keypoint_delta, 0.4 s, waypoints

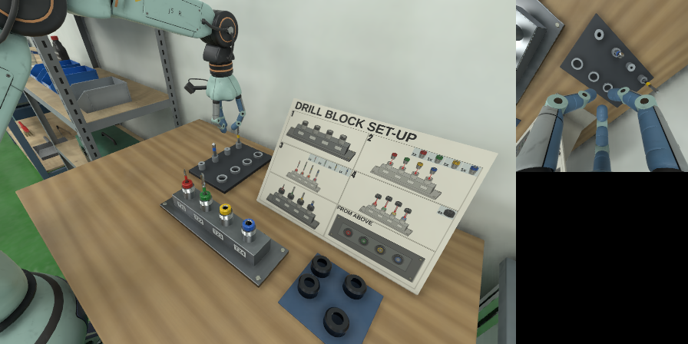R -89 314 657, 2 100 4, 46 -5 89, 21, tips 0 -18 147, 16 9 147, -16 9 146. Base. Camera 481, 1 59 80, 100 -1 0

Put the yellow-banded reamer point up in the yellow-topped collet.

R517523626500502506513497509t500500500i500500500m500500500 B500500500
